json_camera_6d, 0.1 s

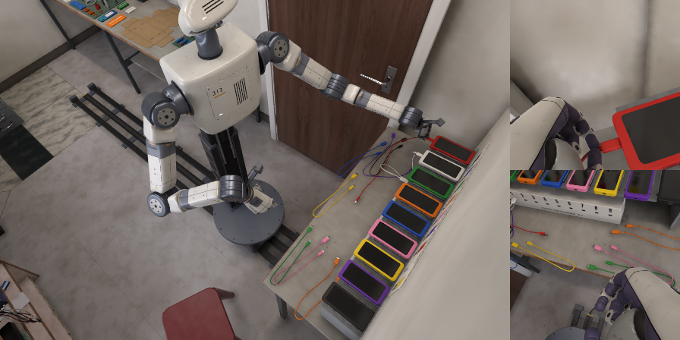R 37 86 1188, 13 -16 98, 72 69 2, 11, tips 17 29 107, 17 66 108, 6 43 74, -10 40 66, -22 39 60. L 748 -137 1414, 36 70 62, -58 68 -44, 0, tips 17 -40 107, 19 -53 109, 6 -45 63, -10 -43 56, -22 -42 51. Base. Camera 2104, -10 -54 -84
{"right": {"position": [0.037, 0.086, 1.188], "rotation": [0.678, -0.705, -0.209, 0.724, 0.690, 0.020], "gripper": 0.011, "thumb": [0.017, 0.029, 0.107], "index": [0.017, 0.066, 0.108], "middle": [0.006, 0.043, 0.074], "ring": [-0.010, 0.040, 0.066], "little": [-0.022, 0.039, 0.060]}, "left": {"position": [0.748, -0.137, 1.414], "rotation": [0.726, 0.203, -0.657, -0.585, 0.684, -0.436], "gripper": 0.000, "thumb": [0.017, -0.040, 0.107], "index": [0.019, -0.053, 0.109], "middle": [0.006, -0.045, 0.063], "ring": [-0.010, -0.043, 0.056], "little": [-0.022, -0.042, 0.051]}, "base": [0.000, 0.000, 0.000]}

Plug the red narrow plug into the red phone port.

{"right": {"position": [0.039, 0.088, 1.188], "rotation": [0.679, -0.704, -0.209, 0.723, 0.690, 0.023], "gripper": 0.011, "thumb": [0.017, 0.029, 0.107], "index": [0.018, 0.066, 0.108], "middle": [0.006, 0.043, 0.075], "ring": [-0.010, 0.040, 0.066], "little": [-0.021, 0.039, 0.060]}, "left": {"position": [0.748, -0.138, 1.413], "rotation": [0.726, 0.203, -0.657, -0.585, 0.684, -0.436], "gripper": 0.000, "thumb": [0.020, -0.053, 0.096], "index": [0.022, -0.040, 0.097], "middle": [0.006, -0.045, 0.065], "ring": [-0.010, -0.042, 0.058], "little": [-0.021, -0.040, 0.053]}, "base": [0.000, 0.000, 0.000]}
